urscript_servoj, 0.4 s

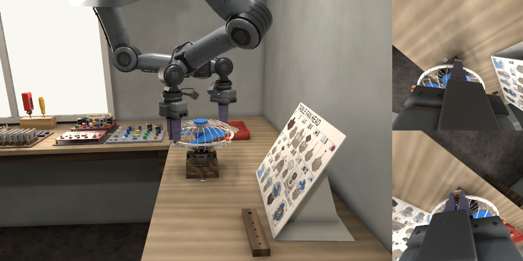R joints 43 22 -107 109 -69 -52 -21, 163 -68 171, 0 0 -100, -26 97 0, 12. L joints 8 -6 -35 79 7 -88 42, 412 -2 178, 0 0 -100, 26 -97 0, 0. Torso joints 654. Base. Camera -293 -1018 473, 48 84 -26, 86 -50 -4
servoj([0.7552, 0.3827, -1.8718, 1.9033, -1.2062, -0.9109, -0.3690]) # right
rq_move(223) # right
servoj([0.1370, -0.0975, -0.6038, 1.3743, 0.1286, -1.5427, 0.7412]) # left
rq_move(255) # left
set_torso([0.654])
set_base([0.000, 0.000, 0.0000])

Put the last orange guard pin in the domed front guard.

servoj([0.7502, 0.3842, -1.8786, 1.8873, -1.1772, -0.9118, -0.3977]) # right
rq_move(255) # right
set_base([0.000, 0.000, 0.0001])
